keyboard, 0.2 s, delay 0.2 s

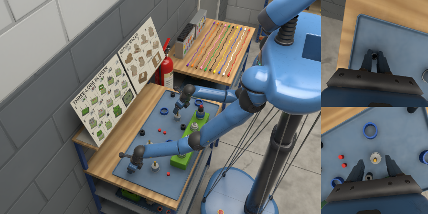R 95 1449 1400, -27 94 21, 62 0 78, 62. L -198 1535 989, -32 94 12, 35 0 94, 19. Base. Camera 1557, -1 71 70, 100 2 0

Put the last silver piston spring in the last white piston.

L> r5 x8
